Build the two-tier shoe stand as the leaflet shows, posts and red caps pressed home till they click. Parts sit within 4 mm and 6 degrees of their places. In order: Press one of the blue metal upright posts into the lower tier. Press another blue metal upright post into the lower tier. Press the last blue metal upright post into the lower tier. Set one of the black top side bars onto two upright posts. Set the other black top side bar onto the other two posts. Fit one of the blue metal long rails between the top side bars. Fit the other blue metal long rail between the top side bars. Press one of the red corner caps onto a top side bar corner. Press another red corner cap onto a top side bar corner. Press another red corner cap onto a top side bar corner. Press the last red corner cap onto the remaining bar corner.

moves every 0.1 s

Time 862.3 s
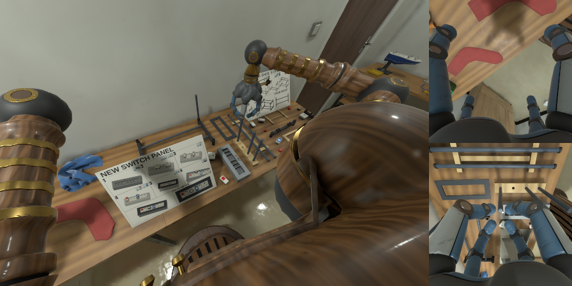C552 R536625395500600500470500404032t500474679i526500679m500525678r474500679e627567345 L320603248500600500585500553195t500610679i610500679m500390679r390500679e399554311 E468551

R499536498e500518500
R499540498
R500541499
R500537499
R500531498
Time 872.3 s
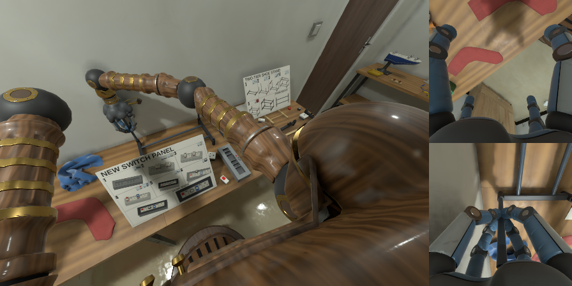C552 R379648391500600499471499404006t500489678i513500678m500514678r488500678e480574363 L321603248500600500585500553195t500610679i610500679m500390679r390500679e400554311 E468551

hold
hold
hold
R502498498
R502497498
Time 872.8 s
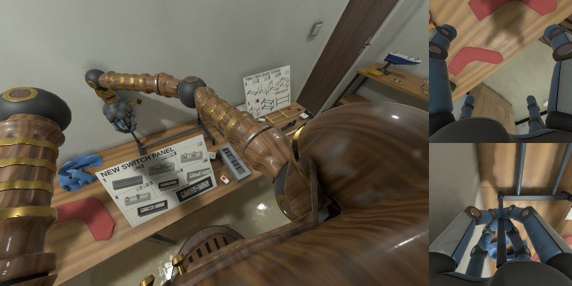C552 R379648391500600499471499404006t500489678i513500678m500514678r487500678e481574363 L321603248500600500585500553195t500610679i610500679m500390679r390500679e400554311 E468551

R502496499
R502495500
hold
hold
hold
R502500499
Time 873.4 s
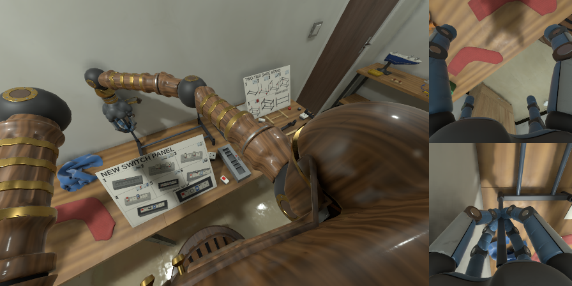C552 R379647391500600499471499404006t500489678i513500678m500514678r488500678e481573363 L321603248500600500585500553195t500610679i610500679m500390679r390500679e400554311 E468551

R502502500t500517489i473500482m500474483r527501482
Rt500506497i490500495m500491495r510500495
Rt500499500i501500500m500501500r499500500
R502499499t500499500
R502500499499500500500t500499499i501500499m500501499r499500499
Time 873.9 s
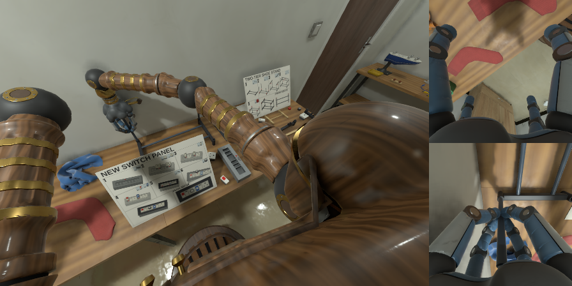C552 R379647391500600499471499404010t500486679i515500679m500516679r485500679e481574363 L321603248500600500585500553195t500610679i610500679m500390679r390500679e400554311 E468551

Rt500498499i502500499m500502499r499500499
Rt500494500i506500500m500505500r494500500
Rt500488500i512500500m500511500r488500500
Rt500491501i509500500m500508501
Rm500504501r494500501
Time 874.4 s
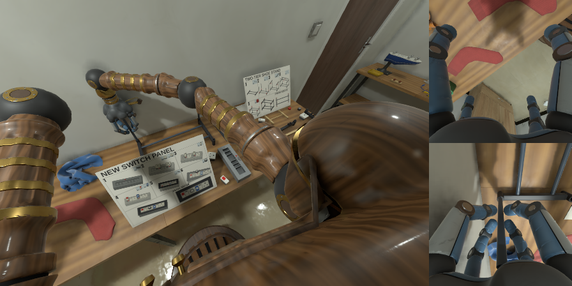C552 R380648391500600499471499404030t500476678i524500678m500525678r476499678e481574363 L321603248500600500585500553195t500610679i610500679m500390679r390500679e400554311 E468551

R501497499i502500501 L500499499t500497500i497500500m500503500r503500500
R501487499 L493497498t500492500i491500500m500509500r509500500e496490497
R502475499 L483496497t500488500i488500500m500512500r512500500e491478493
R502461499 L472493495t500490500i489500500m500511500r511500500e480482488
R502453500 L464492494t500492500i489500500m500511500r511500500e472493485
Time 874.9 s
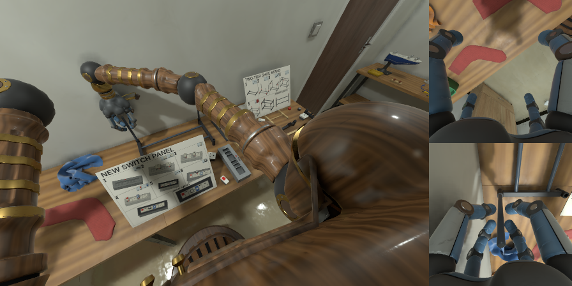C552 R379638391500600499471499404031t500475679i526500679m500525679r474499679e481569363 L313602247501600500585499553175t500598679i597500679m500403679r403500679e395547308 E468551

R505449499 L462492494t500495500i489500500m500511500r511500500e470498484
R512449497 L466493495t500495500i489500500m500511500r511500500e474497485
R528458495500500500500 L475494496t500494500i489500500m500511500r511500500e480499488
R543470493 L485495497t500492500i489500500m500511500r511500500
R553481491e547494524 L494496499t500492500i489500500m500511500r511500500
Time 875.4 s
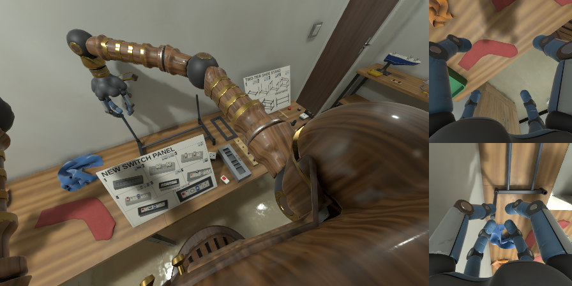C552 R391614389500600500471500404031t500475679i526500679m500525679r474499679e494558371 L297599244501600500585499553148t500588679i580500679m500420679r420500679e383545300 E468551

R555488490e549496521 Lt500491500i488500500m500512500r512500500
R555493490499500499500 Lt500491500i488500500m500512500r512500500
R554496489 Lt500491500i488500500m500512500r512500500
R555497489 Lt500491500i488500500m500512500r512500500
R556498489e550505510 L501499499t500491500i488500500m500512500r512500500
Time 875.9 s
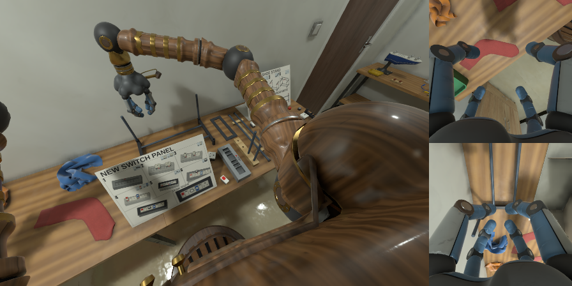C552 R419610383499600501471500404031t500475679i526500679m500525679r474499679e523557381 L296598244500600500585500553116t500573679i563500679m500437679r437500679e381545300 E468551

R556498489e549502507 Lt500489500i488500500m500512500r512500500
R556499489e547502504 Lt500488500i487500500m500513500r513500500
R555499490e550495501 Lt500488500i487500500m500513500r513500500
R555499490e551484497 Lt500487500i487500500m500513500r513500500
R555499489e551490495 Lt500487500i487500500m500513500r513500500
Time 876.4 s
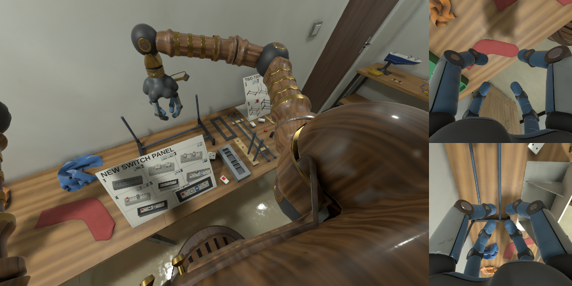C552 R449610378499600500471500404031t500475679i526500679m500525679r474499679e553554382 L295599244500600500585500553079t500555679i544500679m500456679r456500679e381545300 E468551

R555500489e551500493 Lt500487500i487500500m500513500r513500500
R555499489 Lt500487500i487500500m500513500r513500500
R555499489499501499500 Lt500487499i494500499m500506499r506500499
R555499490 Lt500487499i493500499m500507499r507500499
R555499489e551504482 Lt500488500
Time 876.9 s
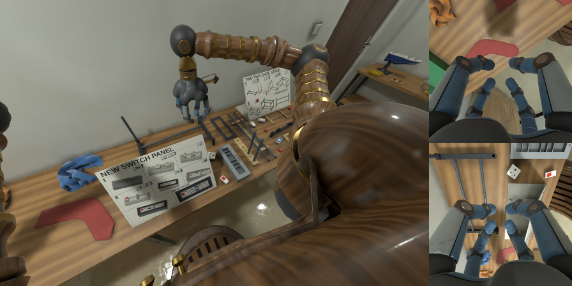C552 R479609372499600500470500405031t500475679i526500679m500525679r474499679e582555376 L295598244500600500585500553042t500533679i529500679m500471679r471500679e381545300 E468551

R555499489e549504479 Lt500496498i490500496m500510496r510500496
R554499489e550501475 Lt500499500i498500500m500502500r502500500
R554500489e551487468 Lt500499500i499500500m500501500r501500500
R555499489e552487463 Lt500489497i489500495m500511495r511500495
R555499489e549500462 Lt500499501i502500501m500498501r498500501
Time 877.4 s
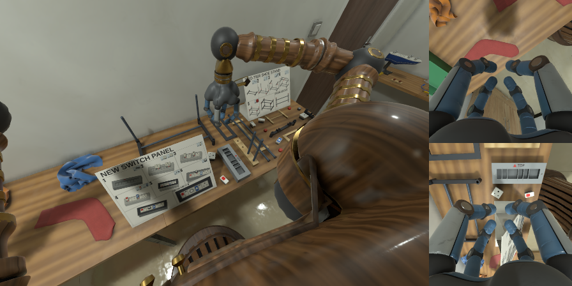C552 R509609367500600500470500404031t500475679i526500679m500525679r474499679e612552358 L295599244500600500585500553026t500525678i521500677m500479677r479500677e381545300 E468551

R554500489e546510461 Lt500499500i499500500m500501500r501500500
R553501489500500499500e544510458 Lt500503502i507500503m500493503r493500503
R553502489 Li504500502m500496502r496500502
R553504489
R552507490
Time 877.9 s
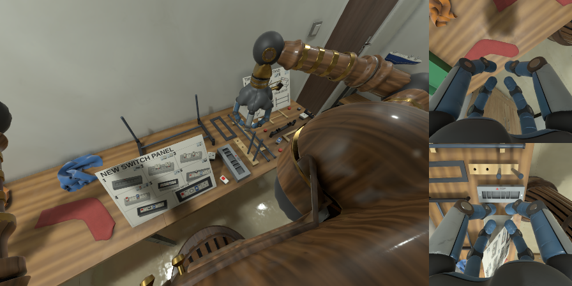C552 R538610361500600500470500404031t500475679i526500679m500525679r474499679e637559332 L295599245500600500585500553030t500525679i524500679m500476679r476500679e380546300 E468551

R545511491e526517456
R536514492e520516463
R523516495e512515476 Le499501500
R513517497
R506514498
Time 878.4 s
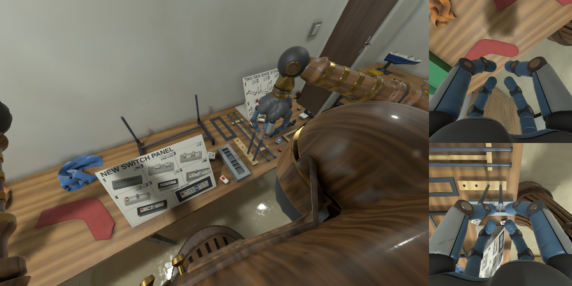C552 R555618358500600500470500404031t500475679i526500679m500525679r474499679e647569314 L295599245500600500585500553030t500525679i525500679m500475679r475500679e380546300 E468551

R501508498
R500503498
hold
hold
R499499499
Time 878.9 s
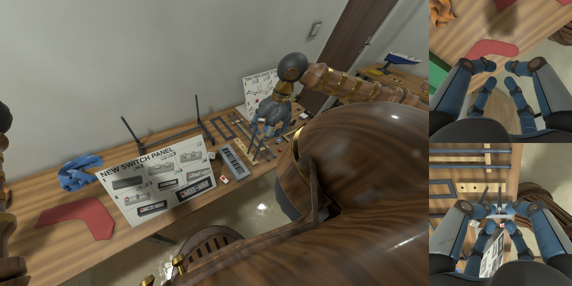C552 R556621358500600500470500404031t500475679i526500679m500525679r474499679e647571313 L295599245500600500585500553030t500525679i525500679m500475679r475500679e380546300 E468551

hold
hold
R499499498 L500500498
R498499498 L500500497
hold
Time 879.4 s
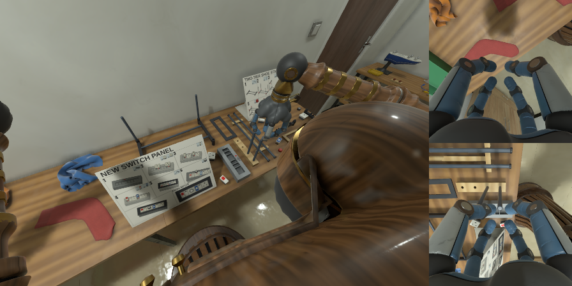C552 R555621358500600500470500404031t500475679i526500679m500525679r474499679e647571313 L295599245500600500585500553030t500525679i525500679m500475679r475500679e380546300 E468551

hold
R500509499
R500520499
R500529499e499518499
R500536499e501521496
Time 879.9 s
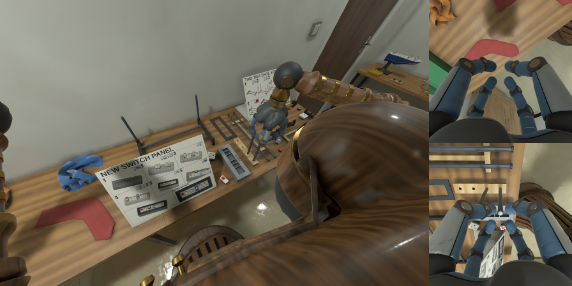C552 R555629358500600499470499404031t500475679i526500679m500525679r474499679e647576313 L295599244500600500585500553030t500525679i525500679m500475679r475500679e380546300 E468551

R500540499
R500541499
R500537499e500517495
R500531498e501498498
R500521498e501492501
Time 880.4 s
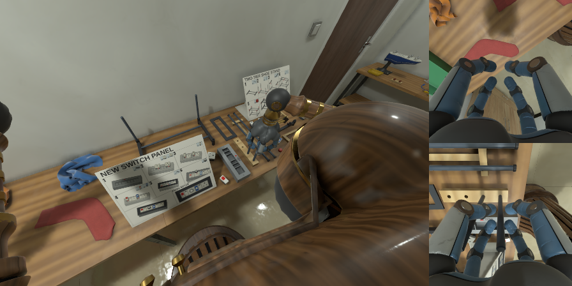C552 R555650358500600499470499404031t500475679i526500679m500525679r474499679e647585310 L295599244500600500585500553030t500525679i525500679m500475679r475500679e380546300 E468551

R500512498e501495501
R500504499
hold
hold
Rt500505500i494500500m500495500r506501500
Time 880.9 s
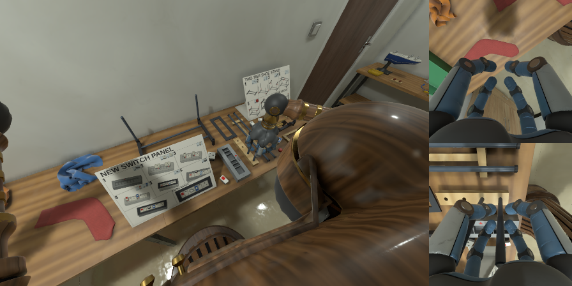C552 R555654358500600500470500404031t500475679i526500679m500525679r474499679e647583310 L295598245500600500585500553030t500525679i525500679m500475679r475500679e380546300 E468551

hold
Rt500505500i494500500m500494500r507500500
Rt500505500i494500499m500494500r507500499
Rt500505500i494500500m500494500r507500499
Rt500505500i494500500m500494500r507500500
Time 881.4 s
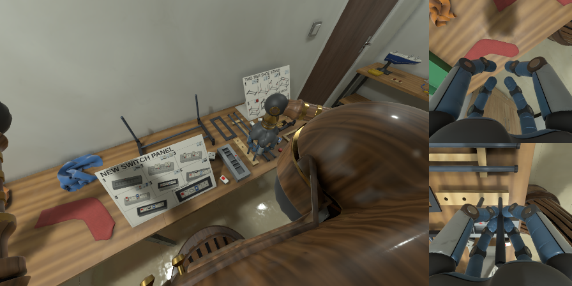C552 R555654358500600500470500404013t500484679i517500679m500517679r484500679e647583310 L295598245500600500585500553030t500525679i525500679m500475679r475500679e380546300 E468551

Rt500506500i494500500m500494500r506500500
Rt500506499i496500499m500494499r501500499
Rt500505497i491500495m500491495r509500495
Rt500514490i478500485m500478485r523500485
Rt500522485i467500476m500467475r534500476
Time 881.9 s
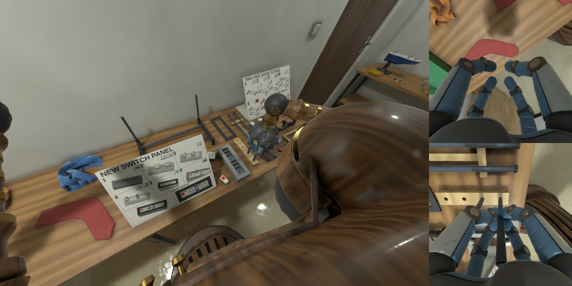C552 R555654358500600500470500404007t500487679i514500679m500513679r487500679e647583310 L295598245500600500585500553030t500525679i525500679m500475679r475500679e380546300 E468551

Rt500524483i465500473m500465473r536500473
Rt500523484i466500474r535500474
hold
hold
R500494499
R500486499
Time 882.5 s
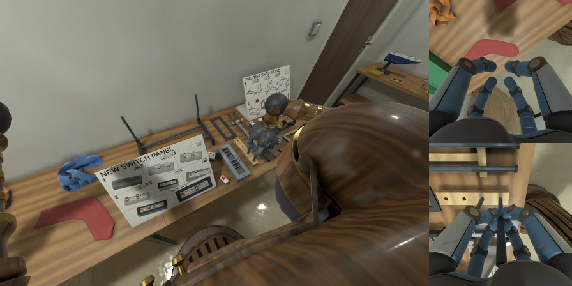C552 R555653358500600500470500404006t500487678i513500679m500513679r488500679e647583310 L295598244500600500585500553030t500525679i525500679m500475679r475500679e380546300 E468551

R500477497
R500469496
R501460495
R499454495500501500500e499471506
R487453498e494468520
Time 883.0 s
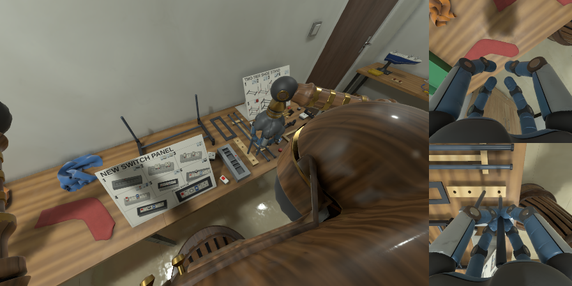C552 R555635357500600501470501405006t500487678i513500678m500513679r488500679e648572310 L295599244500600500585500553030t500525679i525500679m500475679r475500679e380546300 E468551

R474456502e485468536 Le500501500
R462464506e477473549
R454472507e470475555
R449478507e462477558
R448482507e459480555
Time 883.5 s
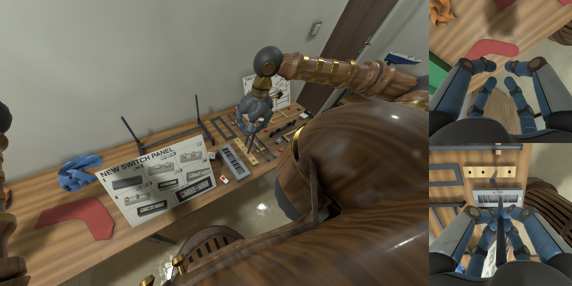C552 R535616360501600500469500405006t500487678i513500678m500513679r488500679e635556335 L295599245500600500585500553030t500525679i525500679m500475679r475500679e380546300 E468551

R447485506e455484552
R447486506e454484547
R447488505e451485543
R446490505e448488540
R446491504e447490536
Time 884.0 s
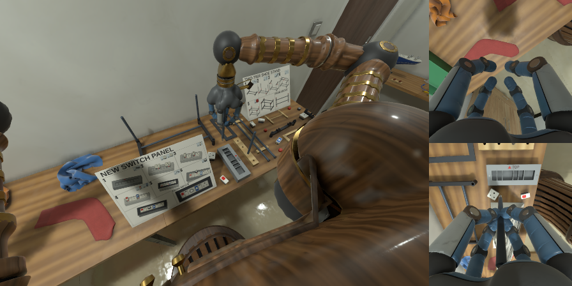C552 R505610364501600500469500405006t500487678i513500678m500513679r488500679e608546360 L295599244500600500585500553030t500525679i525500679m500475679r475500679e381546300 E468551

R446493502i466500475m501466474r534501474e448490531
R446496499e445493528
R446500495e445496525
R447504492e445498521
R448506489e445501518
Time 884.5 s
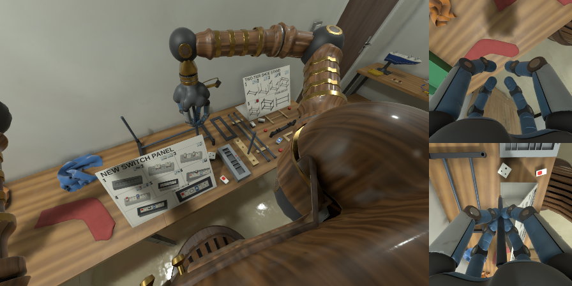C552 R475609363501600500470500405006t500487678i513500679m500513679r488500678e578542375 L295599244500600500585500553030t500525679i525500679m500475679r475500679e381546300 E468551

R448508487e444502515
R449510485e445503512
R450511484e445507509
R450512484e445508506
R450513484501499502500e446509503
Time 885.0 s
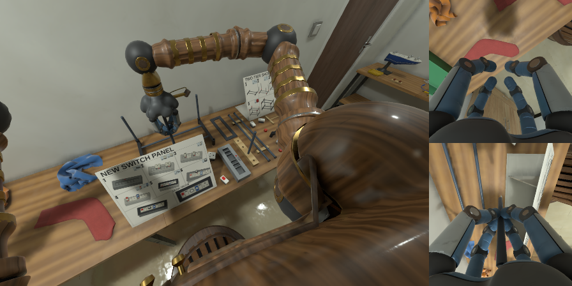C552 R446614356501600500469500405006t500487678i513500679m500513679r488500678e547543381 L295599244500600500585500553030t500525679i525500679m500475679r475500679e381545300 E468551

R451513484e446509500
R452514484500499501500e448512498 L501499499
R452516484e448513495
R453519484e451514493
R455521485e453516491
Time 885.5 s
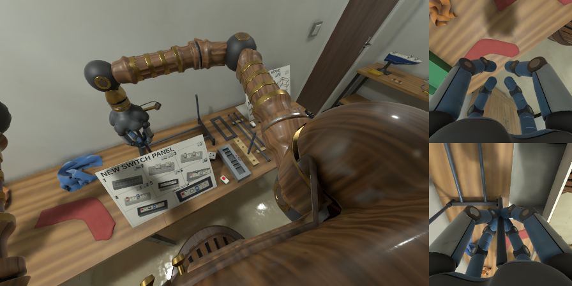C552 R419624347501600499471500404006t500487678i513500679m500513679r488500678e518548378 L295599244500600500585500553030t500525679i525500679m500475679r475500679e381545300 E468551

R464523488e461517491
R474523491e472517493
R487515496e485510496
Re496504499
hold
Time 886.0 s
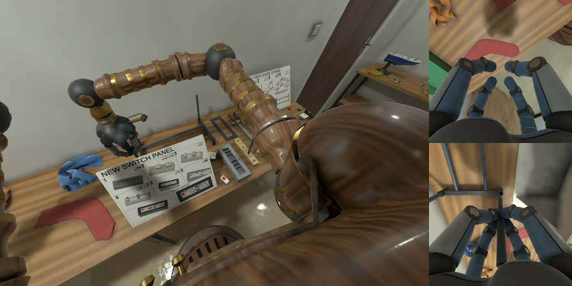C552 R406633343501600500471500404006t500487678i513500679m500513679r488500678e505553375 L296599244500600500585500553030t500525679i525500679m500475679r475500679e382545300 E468551

Rm502465474r534501475
hold
hold
hold
R503499500
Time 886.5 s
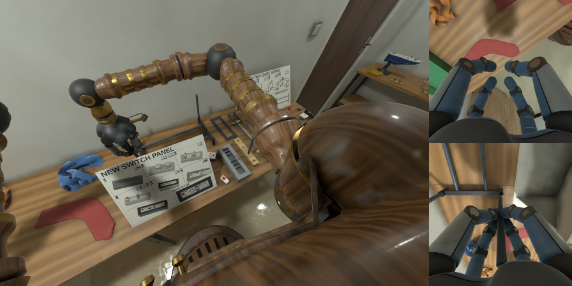C552 R406633343500600500471500404006t500487678i513500679m500513679r488500678e505553375 L295599244500600500585500553030t500525679i525500679m500475679r475500679e381545300 E468551

hold
hold
hold
hold
R500504499
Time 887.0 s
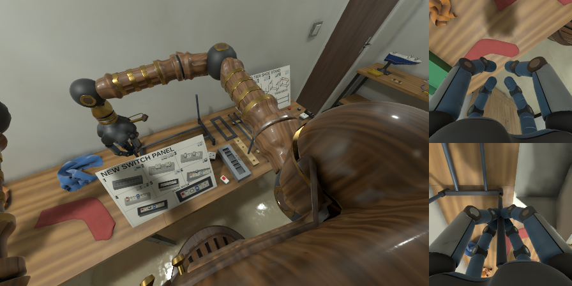C552 R406633343500600500471500404006t500487678i513500679m500513679r488500678e505553376 L295599244500600500585500553030t500525679i525500679m500475679r475500679e381545300 E468551

R499508499
R499510498
R499509498
R500508499
R501507499
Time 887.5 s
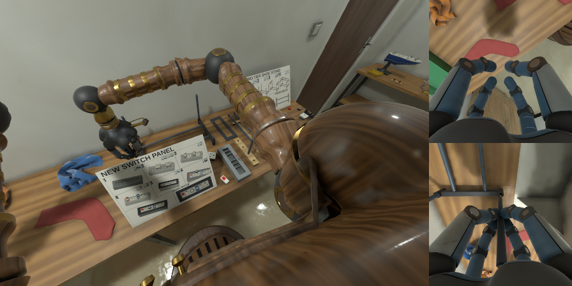C552 R405638343500600500471500404006t500487678i513500679m500513679r488500678e504557375 L295599244500600500585500553030t500525679i525500679m500475679r475500679e381545300 E468551

hold
hold
R501499500
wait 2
R502500500
R502502500499499500500
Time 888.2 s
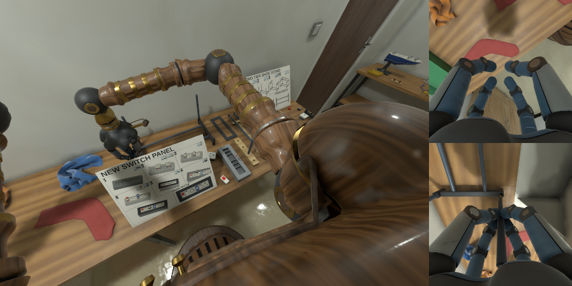C552 R405639343500600500471500404006t500487678i513500679m500513679r488500678e504558375 L295599244500600500585500553030t500525679i525500679m500475679r475500679e381545300 E468551

R501504500
R501504500
R501504499
R502505499
R502505499
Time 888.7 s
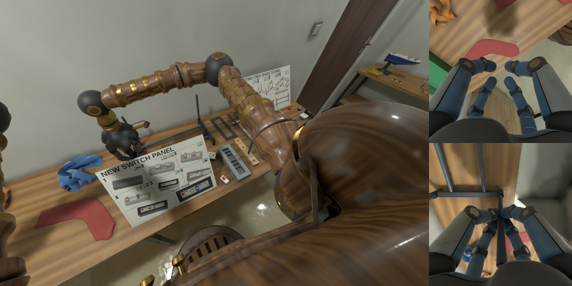C552 R405642343500600499472499404006t500487678i513500679m500513679r488500678e504560375 L295599244500600500585500553030t500525679i525500679m500475679r475500679e381545300 E468551

R502505500
R501505500
R501505500e497502499
R501504499
R502504499
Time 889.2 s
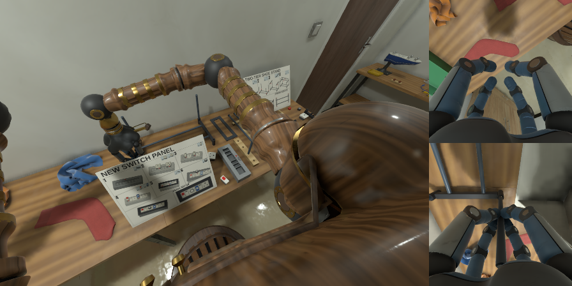C552 R405645343501600499472499404006t500487678i513500679m500513679r488500678e503561375 L295599244500600500585500553030t500525679i525500679m500475679r475500679e381545300 E468551

R502505499
R501505500
R501504500i466501475m502465472
R502504500
R502506500
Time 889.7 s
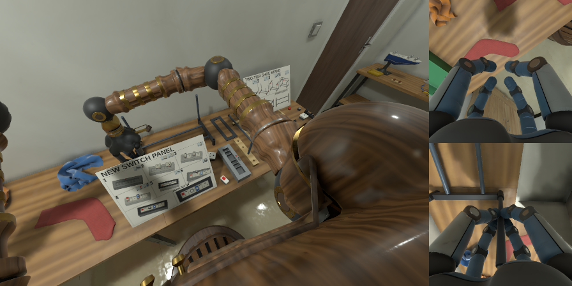C552 R405647343500600499472499404006t500487678i513500678m500513678r488500678e503563376 L295599244500600500585500553030t500525679i525500679m500475679r475500679e381545300 E468551

R502508500
R501499500
R501498500i465500474m500466474r534500474
hold
hold
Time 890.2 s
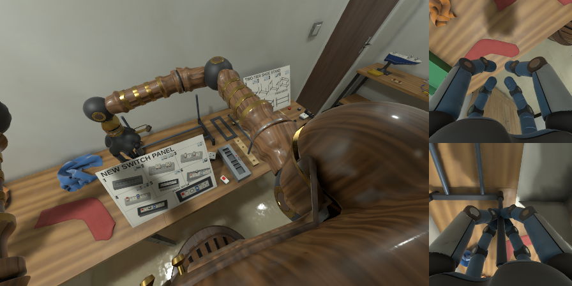C552 R405648343501600499472499404006t500487678i513500679m500513678r488500678e503563375 L295599244500600500585500553030t500525679i525500679m500475679r475500679e381545300 E468551

hold
hold
R502498499
R502496499
R501495500
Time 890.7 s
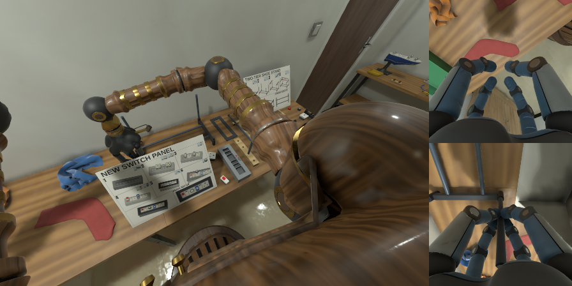C552 R405647343500600499472499404006t500487678i513500678m500513678r488500678e504563375 L295599244500600500585500553030t500525679i525500679m500475679r475500679e381545300 E468551

R501496500
hold
hold
R501500499
R501502499t500517489i473500482m501473482r527500482
Rt500506497i490500495m500490495r510500495
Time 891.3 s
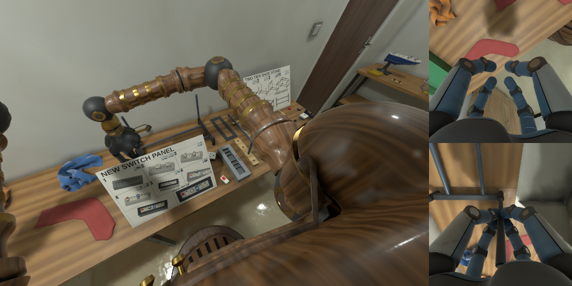C552 R405647342500600499472499404006t500487678i514500679m500513678r488500678e503563375 L295599244500600500585500553030t500525679i525500679m500475679r475500679e381545300 E468551

R502500500t500499500i501500500m500501500r499500500
Rt500499500
Rt500499499i501500499m500501499r499500499
Rt500498499i502500499m500501499r498500499
Rt500494499i505500499m500505499r494500499
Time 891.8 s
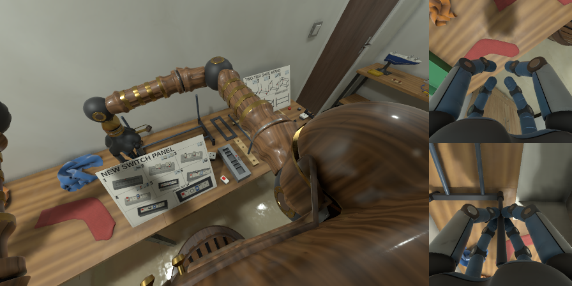C552 R405647343500600499472499404013t500484678i517500678m500516679r484500678e503563376 L296599244500600500585500553030t500525679i525500679m500475679r475500679e381545300 E468551

Rt500490501i510500500m500511500r488500500
Rr490500501
Rm500506501r494500501
R501497499
R501488499
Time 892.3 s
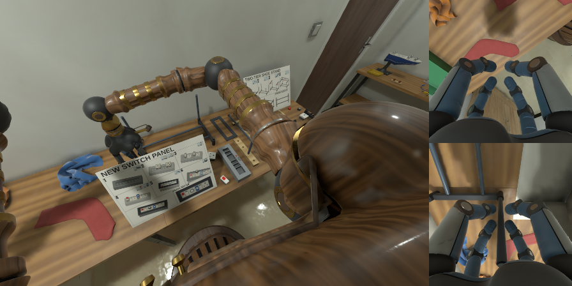C552 R405647343500600499472499404032t500475679i526500679m500526679r474500679e503563376 L295599244500600500585500553030t500525679i525500679m500475679r475500679e381545300 E468551

R501476499
R501464500e501481499
R503456500e500476498
R505451500e502475498
R510451501e507475499
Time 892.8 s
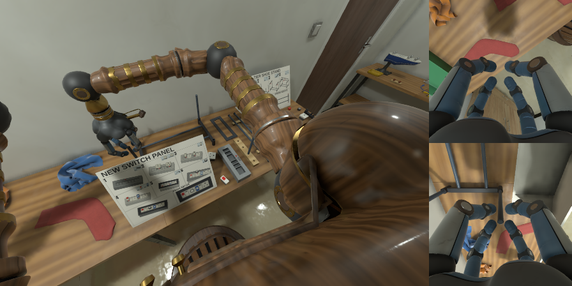C552 R406625343500600499472499404032t500475679i526500679m500526679r474500679e505552375 L296599244500600500585500553030t500525679i525500679m500475679r475500679e381545300 E468551

R523459505
R538469509500501500500
R547478510e543490510
R551485510e547492509
R552489510e547495507
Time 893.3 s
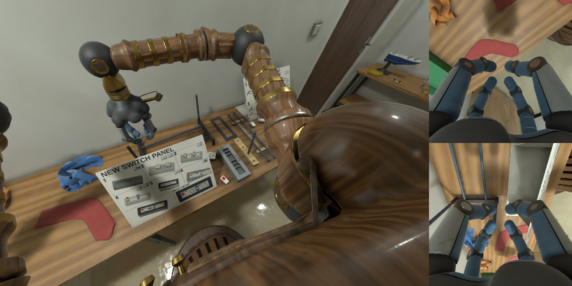C552 R428611348499600500471500404032t500475679i526500679m500526679r474500679e525543379 L295599244500600500585500553030t500525679i525500679m500475679r475500679e381545300 E468551

R552492510e549497505
R553494510e550500503
R553494510e551502501
R553495510e551502498
R553496510e552504496
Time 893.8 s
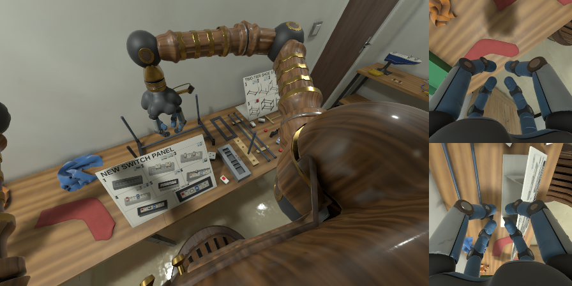C552 R456607353499600500471500404032t500475679i526500679m500526679r474500679e555541380 L295599244500600500585500553030t500525679i525500679m500475679r475500679e381545300 E468551

R553496510e552504493
R553497509e552505490
R553498509e552505486
R553498509e552506483
R552499509e551509481
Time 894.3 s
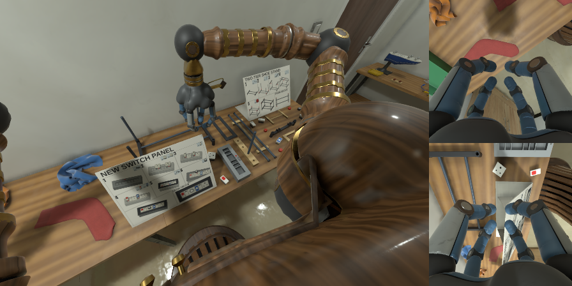C552 R485606358499600500471499404032t500475679i526500679m500526679r474500679e585543372 L295599244500600500585500553030t500525679i525500679m500475679r475500679e381546300 E468551

R552500509e549512479
R552501509e550511475
R552502509e547511472
R552503509500501499500e545514470
R552502509e543513467
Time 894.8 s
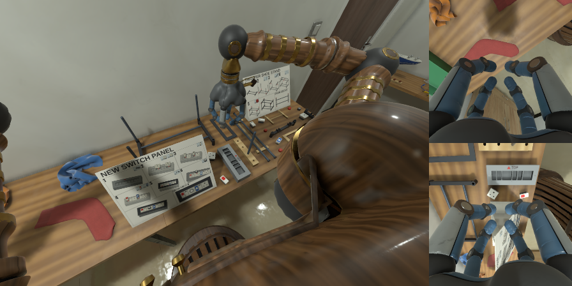C552 R513607364499600499470499405032t500475679i526500679m500526679r474500679e614550357 L295599244500600500585500553030t500525679i525500679m500475679r475500679e380546300 E468551

R551503508e540512465
R551505508e537514464
R551508508e534517463
R549510507e529517464
R541513506501500499500e523517469
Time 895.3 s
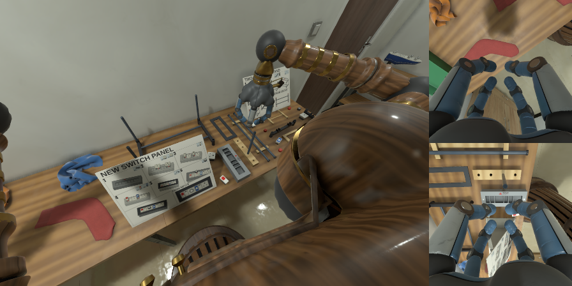C552 R541611369499600499470499405032t500475679i526500679m500526679r474500679e636560334 L295599244500600500585500553030t500525679i525500679m500475679r475500679e380546300 E468551

R532516504e516517476
R521518502e509514485
R512517501
R505513500
R501507499
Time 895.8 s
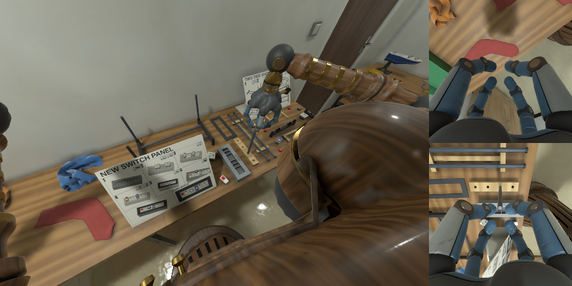C552 R549620370499600500470499405032t500475679i526500679m500526679r474500679e642567325 L295598244500600500585500553030t500525679i525500679m500475679r475500679e380546300 E468551

R500503499
hold
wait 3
R499499498
R498499497
hold
